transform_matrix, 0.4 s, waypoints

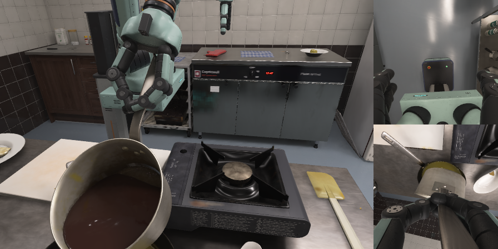R 327 -855 1188, -17 -53 -83, 98 -6 -16, 0, tips 0 -9 174, 15 0 167, -15 4 173. L 443 14 1237, 0 0 -100, 0 -100 0, 152, tips 0 92 177, 15 -91 178, -15 -91 178. Camera 508 -1233 1356, -19 87 -46, 98 20 -3
right matrix: -0.034 0.985 -0.172 0.327 0.847 -0.063 -0.528 -0.855 -0.530 -0.163 -0.832 1.188; gripper: 0.000; thumb: 0.000 -0.009 0.174; index: 0.015 0.000 0.167; middle: -0.015 0.004 0.173
left matrix: 1.000 0.000 0.000 0.443 0.000 -1.000 0.001 0.014 0.000 -0.001 -1.000 1.237; gripper: 0.152; thumb: 0.000 0.092 0.177; index: 0.015 -0.091 0.178; middle: -0.015 -0.091 0.178

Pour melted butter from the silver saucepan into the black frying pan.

right matrix: -0.028 0.986 -0.162 0.324 0.854 -0.060 -0.517 -0.864 -0.519 -0.153 -0.841 1.201; thumb: 0.000 -0.004 0.173; index: 0.015 -0.016 0.154; middle: -0.015 0.002 0.172
left matrix: 1.000 0.000 0.000 0.442 0.000 -1.000 0.000 0.015 0.000 0.000 -1.000 1.237
